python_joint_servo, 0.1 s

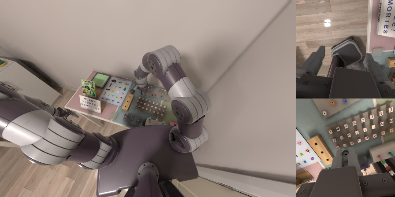R joints -23 27 31 90 -1 32 64, 433 -34 191, 1 -1 -100, -64 -77 0, 15. L joints 52 11 30 110 0 29 -4, 263 445 235, 0 1 -100, 74 -68 0, 94. Torso joints 782. Base. Camera 7 -8 860, 49 -8 -87, -15 -99 0
right.servo_j([-0.399, 0.464, 0.538, 1.564, -0.023, 0.564, 1.111])
right.gripper.move(0.015)
left.servo_j([0.902, 0.194, 0.520, 1.917, -0.003, 0.502, -0.071])
left.gripper.move(0.094)
torso.move(0.782)
base.move(0.000, 0.000, 0.000)

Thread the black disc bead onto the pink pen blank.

right.servo_j([-0.532, 0.428, 0.560, 1.610, -0.005, 0.537, 1.255])
right.gripper.move(0.000)
left.servo_j([0.902, 0.195, 0.520, 1.916, -0.002, 0.502, -0.072])
